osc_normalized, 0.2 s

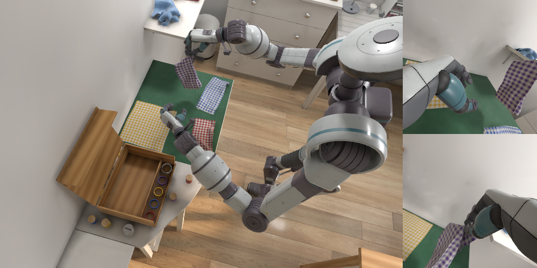R 700 -217 354, 39 3 -92, 92 3 39, 0, tips 22 48 154, 30 65 155, 6 61 155. L 692 -12 154, 0 -89 -45, -100 0 -1, 46, tips 21 -25 153, 30 -91 155, 6 -91 154. Base. Camera 440 741 1328, 7 -49 -87, -95 -29 9

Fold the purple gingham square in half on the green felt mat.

[0.000, 0.000, 0.000, 0.000, 0.000, 0.000, 1.00, 0.000, 0.000, 0.000, 0.000, 0.000, 0.000, 0.000, 0.000, 0.000, 0.000, 0.000, 0.000, 0.000, 0.000, 0.000, 0.23, 0.000, 0.000, 0.000, 0.000, 0.000, 0.000, 0.000, 0.000, 0.000, 0.000, 0.000, 0.000]
